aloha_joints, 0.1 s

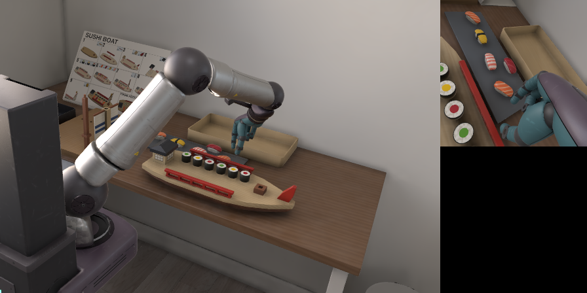R joints 42 40 27 75 16 61 -64, 585 -137 102, -19 7 -98, 78 62 -11, 22, tips 15 21 124, 15 72 125, 6 44 74, -10 40 66, -21 39 60. Torso joints 505. Base. Camera -534 -589 721, 81 37 -46, 46 -88 10
[0.739, 0.698, 0.469, 1.306, 0.287, 1.064, -1.116, 0.23, 0.015, 0.021, 0.124, 0.015, 0.072, 0.125, 0.006, 0.044, 0.074, -0.010, 0.040, 0.066, -0.021, 0.039, 0.060, 0.505, 0.000, 0.000, 0.000]

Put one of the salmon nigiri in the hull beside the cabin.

[0.571, 0.846, 0.418, 1.113, 0.243, 1.145, -0.917, 0.22, 0.015, 0.021, 0.125, 0.015, 0.072, 0.125, 0.006, 0.043, 0.074, -0.010, 0.040, 0.066, -0.021, 0.039, 0.059, 0.505, 0.000, 0.000, 0.000]
